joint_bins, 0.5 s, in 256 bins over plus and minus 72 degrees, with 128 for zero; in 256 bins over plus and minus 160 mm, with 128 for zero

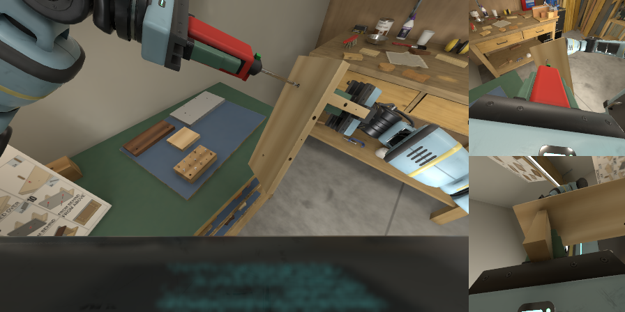R joints 55 53 -48 95 1 67 15, 427 -185 383, -14 89 43, -37 35 -86, 18. L joints 92 37 -52 115 100 -58 -13, 406 7 471, 18 -88 -43, -98 -10 -20, 42. Torso joints 512. Base. Head 0 50. Camera 97 0 583, 64 0 -77, 0 -100 0

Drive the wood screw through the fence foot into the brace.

128 128 128 128 128 128 128 0 128 127 128 128 127 128 128 74 128 128 128 128 128 128
